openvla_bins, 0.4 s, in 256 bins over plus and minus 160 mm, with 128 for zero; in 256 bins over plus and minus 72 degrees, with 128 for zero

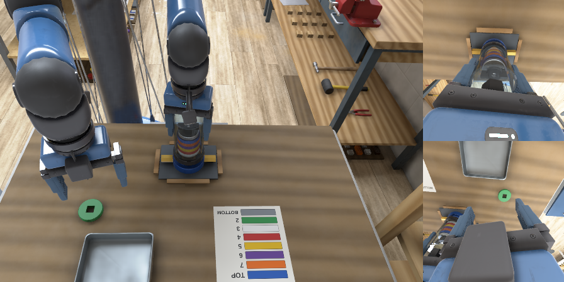R -216 78 549, -5 65 76, -95 20 -24, 94. L -52 -24 700, -5 65 76, -99 -12 4, 72. Base. Camera 653, 6 -65 -76

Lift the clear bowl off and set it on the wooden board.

131 126 130 128 128 128 163 131 93 88 128 126 126 169 128 128 128
